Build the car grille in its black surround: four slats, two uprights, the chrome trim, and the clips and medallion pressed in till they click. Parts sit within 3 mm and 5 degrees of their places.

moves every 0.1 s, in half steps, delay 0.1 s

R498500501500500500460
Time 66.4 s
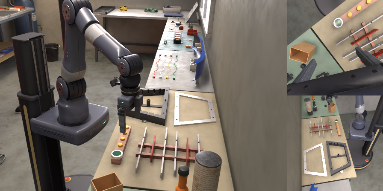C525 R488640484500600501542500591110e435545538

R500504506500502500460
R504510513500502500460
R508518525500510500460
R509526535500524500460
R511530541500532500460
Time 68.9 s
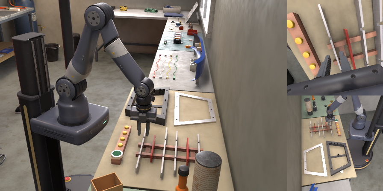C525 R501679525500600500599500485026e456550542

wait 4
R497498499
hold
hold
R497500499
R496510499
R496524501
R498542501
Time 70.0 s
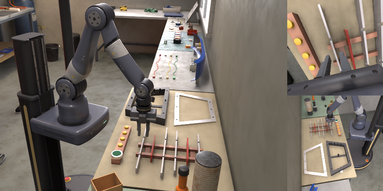C525 R500680526500600500599500485026e457551542

R497552499501500502500
R496546499
R496532501
R498514501
hold
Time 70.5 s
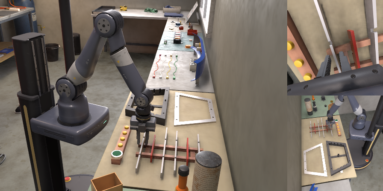C525 R500692526499600500599501485026e466557538

hold
R497500499500500500474
hold
hold
hold
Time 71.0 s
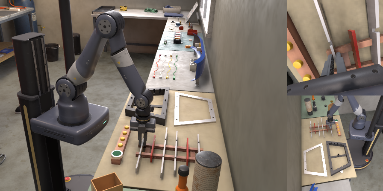C525 R500692526499600500599501485007e467557538

R498498501
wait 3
R498490501
R498478501
R499458503
R499446509
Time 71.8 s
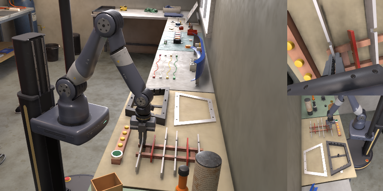C525 R500690526499600500599501485006e465556539

R502440525
R504446545
R507462569
R510478591502500499500
R512490601
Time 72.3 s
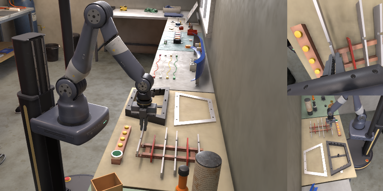C525 R501677536499600500599501485006e454549547

R513496607
R513500607
R514500609504500499500
R513500605
R513500607
